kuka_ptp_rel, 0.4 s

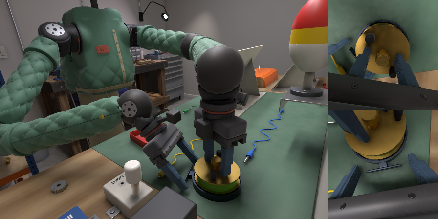R joints 44 41 -45 101 45 -66 20, 901 -224 868, 59 26 -77, 40 -92 0, 90. L joints 82 -5 -85 46 80 -88 122, 963 -198 908, 0 1 -100, 95 -32 0, 46. Torso joints 674. Base. Camera 1154 -508 1174, -71 62 -34, 67 73 -8

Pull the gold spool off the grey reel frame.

R: PTP_REL {A1 -0.01, A2 0.00, A3 0.05, A4 -0.05, A5 0.18, A6 0.01, A7 -0.05}
R: GRIP(50.0)
L: PTP_REL {A1 -0.08, A2 0.03, A3 0.10, A4 0.01, A5 0.02, A6 0.00, A7 -0.05}
L: GRIP(0.0)
